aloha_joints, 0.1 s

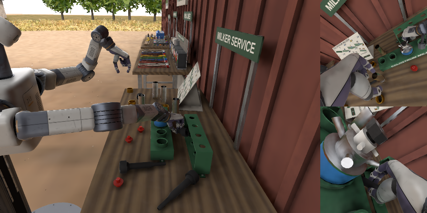R joints 90 0 -117 53 -124 29 -132, 764 64 53, 34 -6 -94, 79 56 25, 12, tips 13 34 123, 25 60 124, 5 61 125, -10 43 56, -22 42 51. L joints 74 53 -29 113 68 -113 38, 505 305 337, 0 0 -100, -100 2 0, 24, tips 15 -20 124, 15 -74 126, 6 -43 74, -10 -41 66, -21 -39 60. Torso joints 589. Base. Camera 433 -816 641, 23 87 -43, 97 -24 1
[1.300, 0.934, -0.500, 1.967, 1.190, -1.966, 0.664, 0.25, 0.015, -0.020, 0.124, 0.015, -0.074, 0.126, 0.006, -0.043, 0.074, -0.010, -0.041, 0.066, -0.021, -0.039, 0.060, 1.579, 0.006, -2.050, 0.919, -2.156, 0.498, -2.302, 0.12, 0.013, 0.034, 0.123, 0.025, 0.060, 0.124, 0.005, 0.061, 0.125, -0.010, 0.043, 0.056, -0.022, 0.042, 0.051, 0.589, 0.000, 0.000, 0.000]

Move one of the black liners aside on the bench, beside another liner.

[1.300, 0.934, -0.499, 1.967, 1.191, -1.965, 0.664, 0.25, 0.016, -0.020, 0.124, 0.015, -0.073, 0.126, 0.006, -0.043, 0.075, -0.010, -0.041, 0.066, -0.021, -0.039, 0.060, 1.557, -0.038, -2.011, 0.877, -2.221, 0.605, -2.212, 0.00, 0.018, 0.066, 0.107, 0.021, 0.043, 0.117, 0.005, 0.045, 0.117, -0.011, 0.044, 0.055, -0.021, 0.041, 0.051, 0.589, 0.000, 0.000, 0.000]
